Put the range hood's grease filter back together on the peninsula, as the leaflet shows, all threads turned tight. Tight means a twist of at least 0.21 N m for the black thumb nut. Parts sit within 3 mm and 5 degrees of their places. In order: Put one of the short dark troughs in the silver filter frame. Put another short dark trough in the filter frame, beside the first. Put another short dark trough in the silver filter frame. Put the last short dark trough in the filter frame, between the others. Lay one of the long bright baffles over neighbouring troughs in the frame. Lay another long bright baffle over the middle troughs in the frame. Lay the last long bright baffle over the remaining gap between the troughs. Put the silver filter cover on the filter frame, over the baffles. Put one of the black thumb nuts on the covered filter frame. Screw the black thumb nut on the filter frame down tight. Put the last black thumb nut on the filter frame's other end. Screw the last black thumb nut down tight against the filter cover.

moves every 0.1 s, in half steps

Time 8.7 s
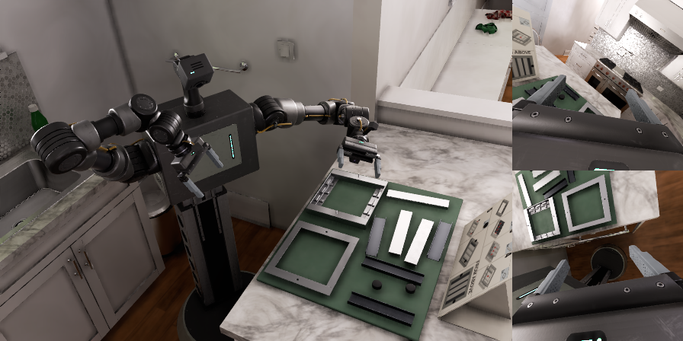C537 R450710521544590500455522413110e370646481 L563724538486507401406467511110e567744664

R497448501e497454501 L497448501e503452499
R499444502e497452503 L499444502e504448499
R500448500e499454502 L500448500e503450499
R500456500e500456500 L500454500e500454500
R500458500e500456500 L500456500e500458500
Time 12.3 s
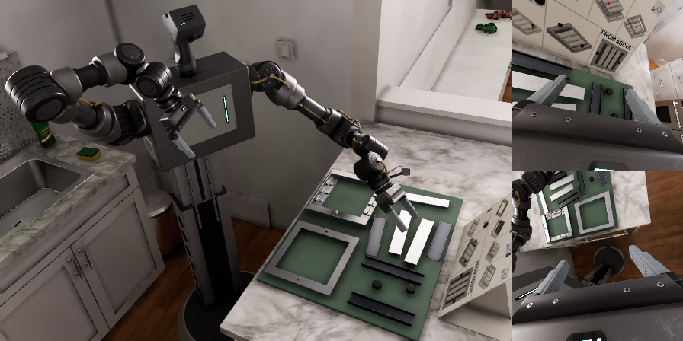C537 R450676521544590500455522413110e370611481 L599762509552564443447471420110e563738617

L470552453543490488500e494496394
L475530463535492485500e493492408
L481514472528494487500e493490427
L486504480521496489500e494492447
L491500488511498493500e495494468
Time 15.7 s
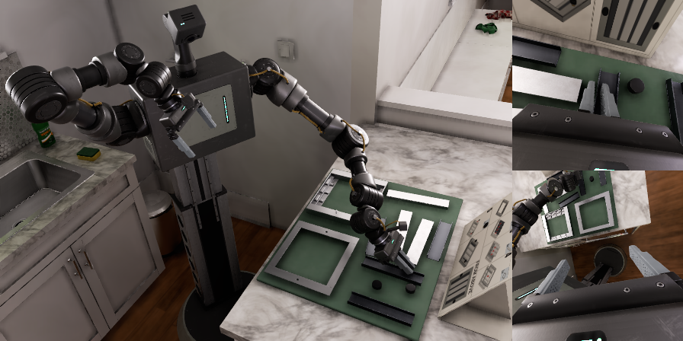C537 R450676521544590500455522413110e370611481 L599795495562569463449500414012e564731588

hold
hold
hold
L500500500500500500488
hold
hold
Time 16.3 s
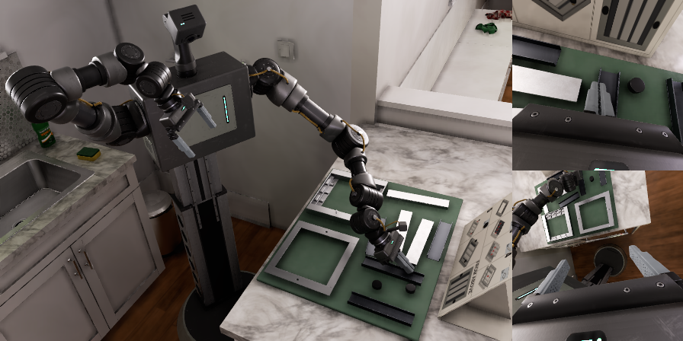C537 R450676521544590500455522413110e370611481 L599795495562569463449500414001e564731588

hold
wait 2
L500482500
L501462504
L498444518
L494440538
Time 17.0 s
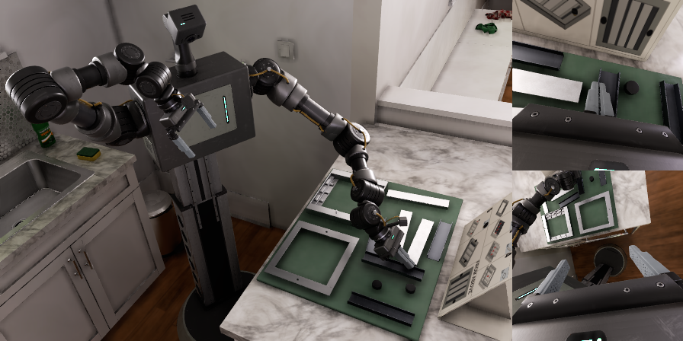C537 R450676521544590500455522413110e370611481 L599789496562569463449500414001e566730590

L489446566
L486456591
L482466606500498500500
L483474611e501512603
L481482610
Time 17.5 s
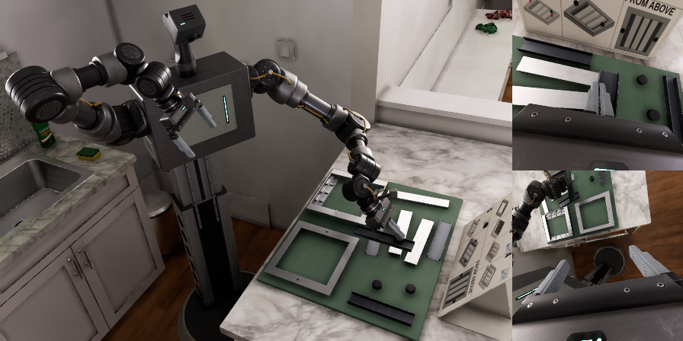C537 R450676521544590500455522413110e370611481 L595778518562569463450500414001e569731612

L481488610
L481490610
L481494610
L481496610
L481498610499498502500
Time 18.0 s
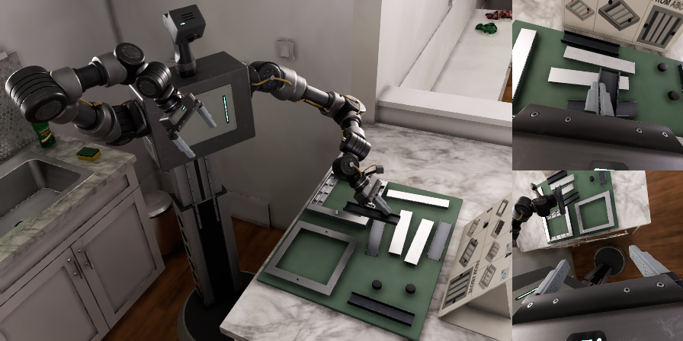C537 R450676521544590500455522413110e370611481 L590775545563569463450500414001e570726637

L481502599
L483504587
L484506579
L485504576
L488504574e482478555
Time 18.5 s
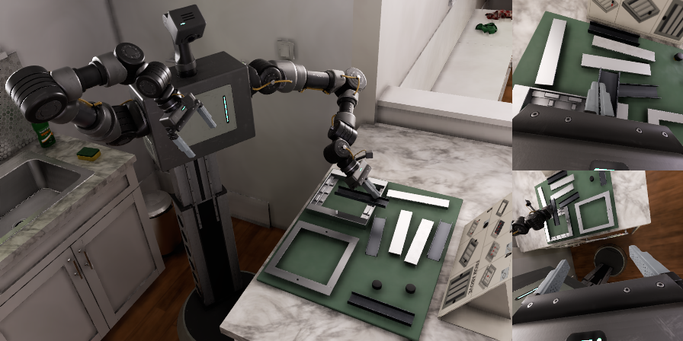C537 R450676521544590500455522413110e370611481 L586776567562570464450499413001e573707655

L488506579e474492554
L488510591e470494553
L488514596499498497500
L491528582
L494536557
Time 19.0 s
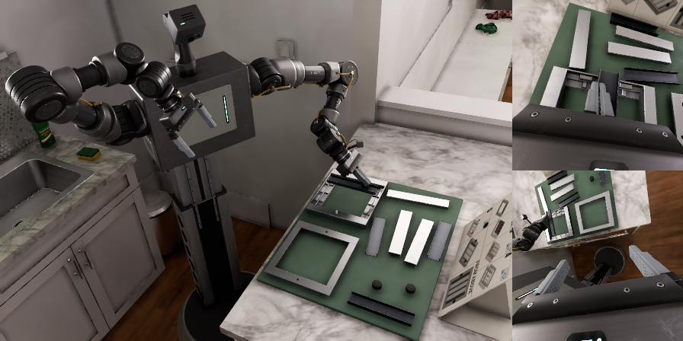C537 R450675521544590500455522413110e370611481 L582780589562569464450499413001e567703667

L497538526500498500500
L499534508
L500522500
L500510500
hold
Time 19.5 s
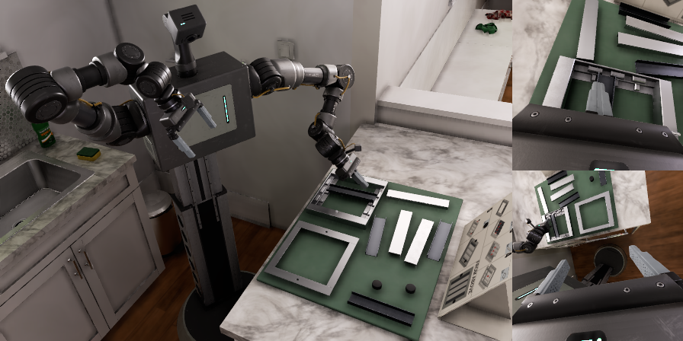C537 R450676521544590500455522413110e370611481 L582787593562569464451499413000e564707669

hold
L500500500500500500512
hold
hold
hold
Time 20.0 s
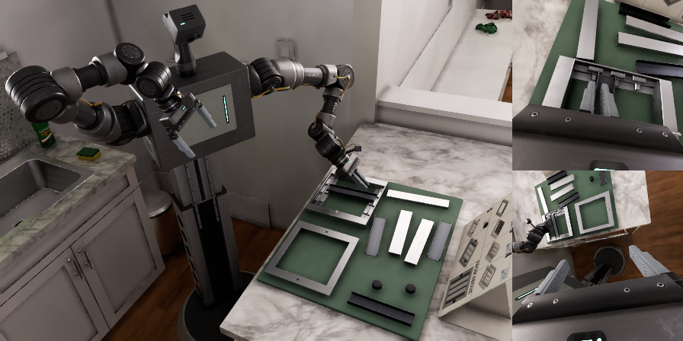C537 R450676521544590500455522413110e370611481 L582787593562569464451499413012e564707669

hold
hold
L501510498499500497500
L501520498496500492500
L501526498
L500524500
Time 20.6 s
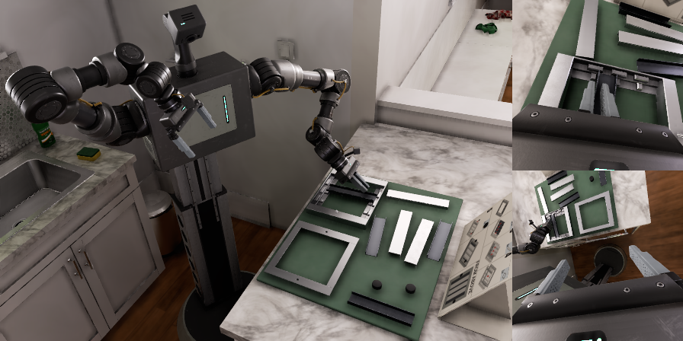C537 R450676521544590500455522413110e370611481 L582790592565567463451500413012e561713670

L500518500
L500510500
hold
hold
hold
L499500502500500500488
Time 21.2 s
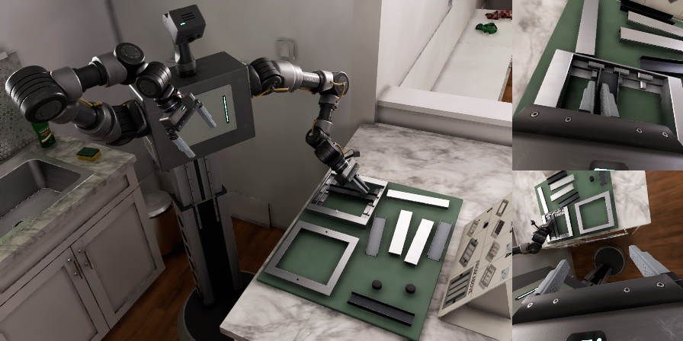C537 R450676521544590500455522413110e370611481 L582793592565567463451500413012e560715670

hold
L500500500
hold
hold
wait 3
L497494501501500503500
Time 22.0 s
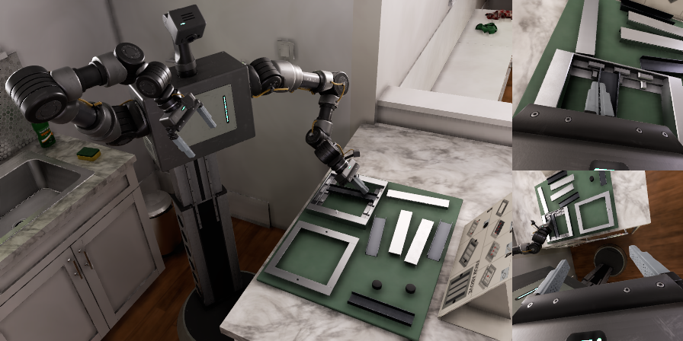C537 R450676521544590500455522413110e370611481 L582793592565567463451500413001e560715670

L495488502502500505500
L497488503504500506500
hold
hold
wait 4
L498506499
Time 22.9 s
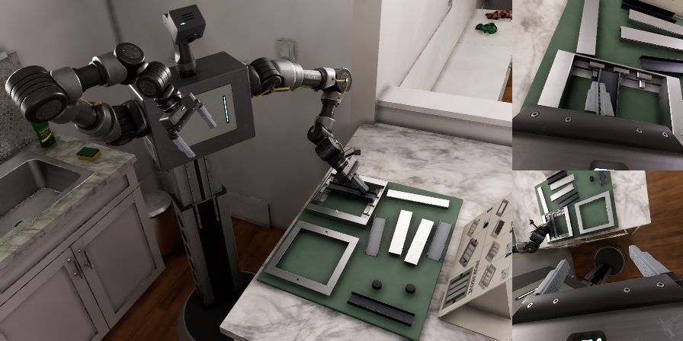C537 R450676521544590500455522413110e370611481 L582791593563569465451500413001e562711669

L498512499
L497514501
L497510501
hold
L500504500
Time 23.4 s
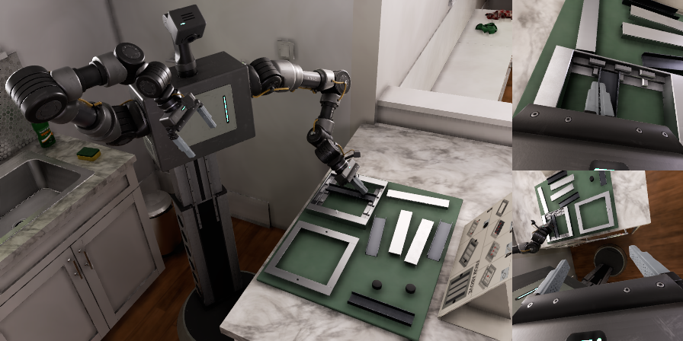C537 R450676521544590500455522413110e370611481 L581794593563569465451500413001e561713670

hold
hold
hold
L500500500500500500510
L500500500500500500508
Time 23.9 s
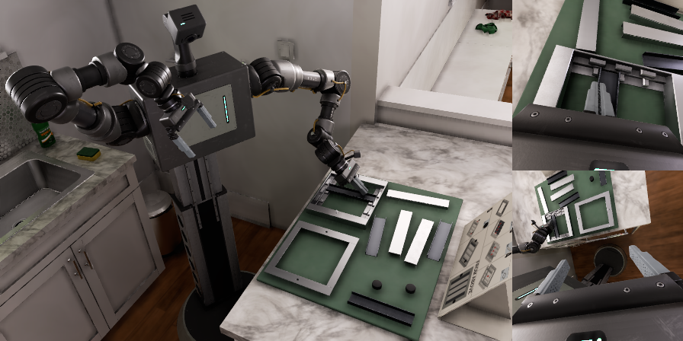C537 R450676521544590500455522413110e370611481 L582794593563569465451500413009e561713670

hold
hold
hold
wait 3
L498482499
L499462497500502500500
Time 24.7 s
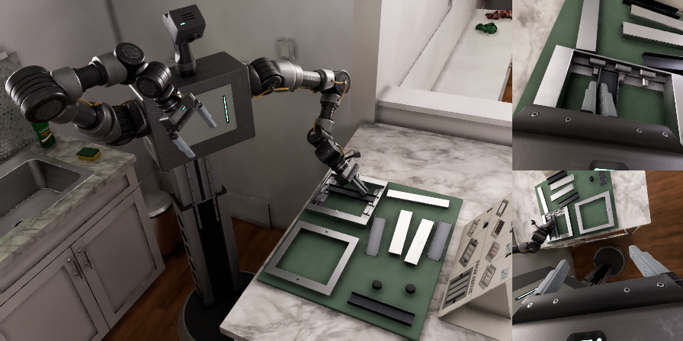C537 R450676521544590500455522413110e370611481 L581793593563569465451500413007e561713670

L498442489500508500500
L498436476500516500505
L497442456500526500500
L496456445502534501500
L495468438501540503500
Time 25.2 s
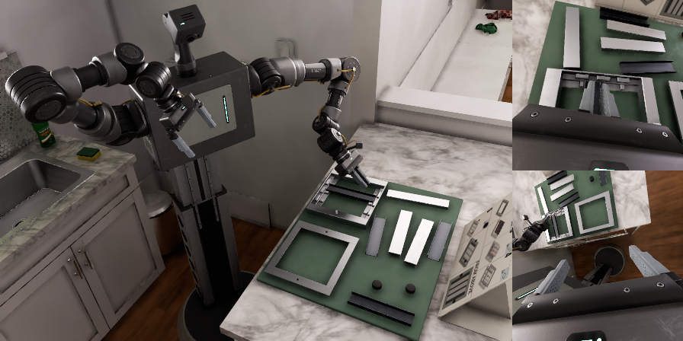C537 R450676521544590500455522413110e370611481 L581779585556569455437500422012e571697666

L492476440501540503500
L492482442501540503500
L491486443501540503500
L492488442501540503500
L492490442502540501500
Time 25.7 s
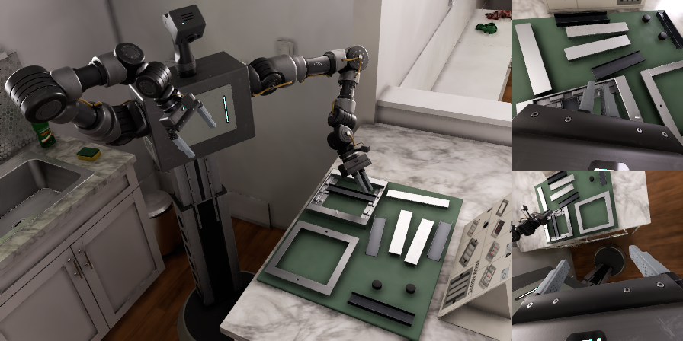C537 R450676521544590500455522413110e370611481 L579775570536571440414500448012e576687661

L492492442502540501500
L491494443502540501500
L490496445502540501500
L490496445502540501500
L490498445504540501500
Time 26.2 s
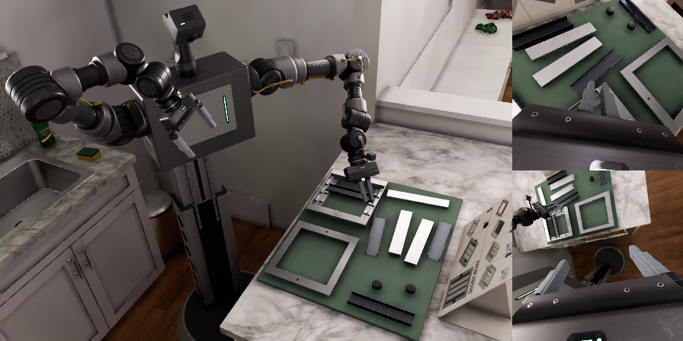C537 R450676521544590500455522413110e370611481 L577774556514572432402501481012e576692658

L492500446504540501500
L492504446502540501500
L492506446502540501500
L491508448502538501500
L491510448503538499500
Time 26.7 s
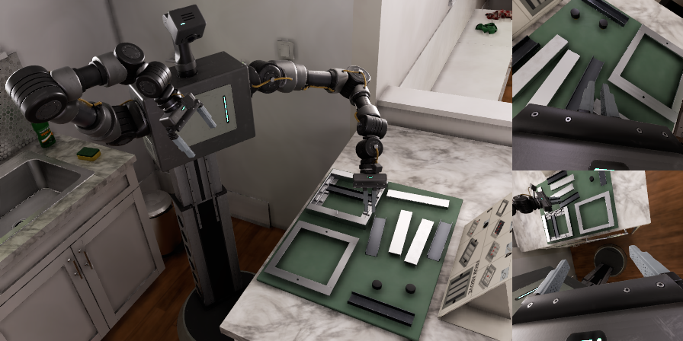C537 R450676521544590500455522413110e370611481 L575775542489573433401500516012e576706648

L491516454503534499500
L493520461502530501500
L496528477502518501500
L497530490
L498524499
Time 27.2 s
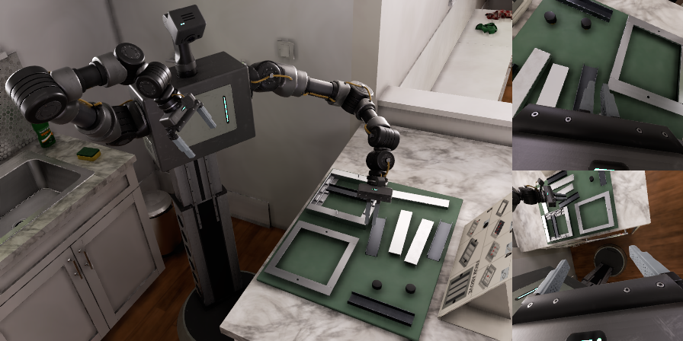C537 R450676521544590500455522413110e370611481 L573780534476574438407500536012e577714636

L499512502
hold
hold
hold
hold
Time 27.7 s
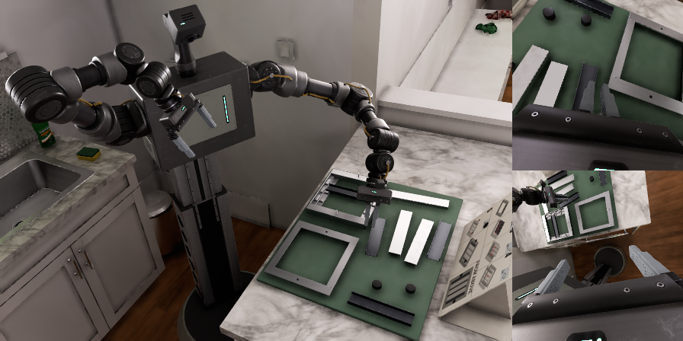C537 R450676521544590500455522413110e370611481 L573782534476574438407500536012e576715636

hold
hold
L498514489
L494530476
L488546468500502500500
L490550469
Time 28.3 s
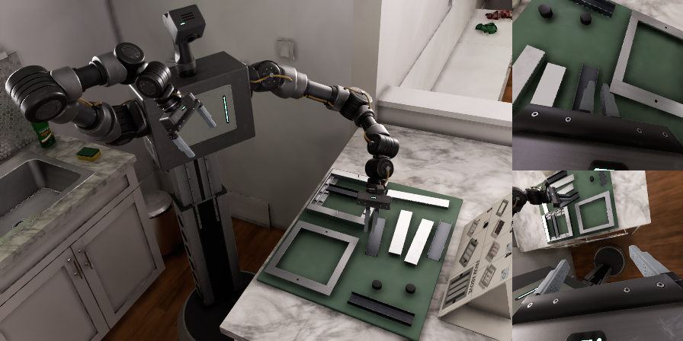C537 R450676521544590500455522413110e370611481 L572787530476574438407500536012e575720632

L493546474
L495536485
L498522495
L498510499
hold
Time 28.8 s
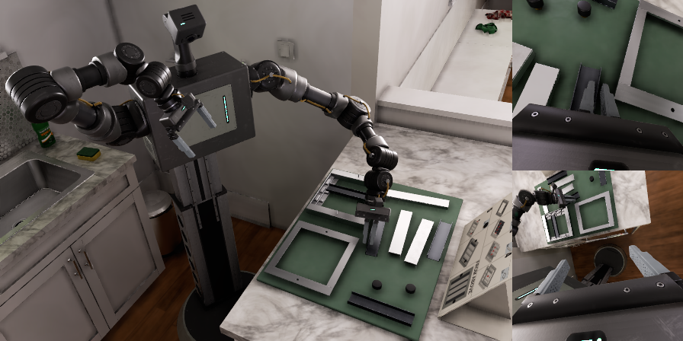C537 R450676521544590500455522413110e370611481 L571795526476574438407500536012e573725627

L500500500
hold
hold
L500500500500500500488
hold
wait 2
